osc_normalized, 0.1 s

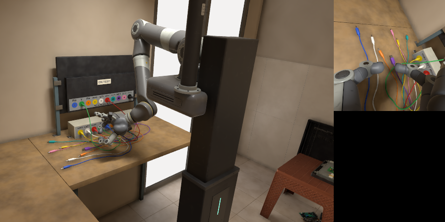R 432 219 113, 59 55 -59, 81 -38 45, 21, tips 0 -23 158, 30 123 158, 0 21 160, -30 122 159. Base. Camera -623 775 675, 69 -65 -33, -66 -74 8

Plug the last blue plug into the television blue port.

[-0.049, 0.106, -0.038, 0.007, 0.069, 0.081, 0.72, 0.000, 0.000, 0.000, 0.000, 0.000, 0.000, 0.000, 0.000, 0.000, 0.000, 0.000, 0.000, 0.000, 0.000, 0.000]
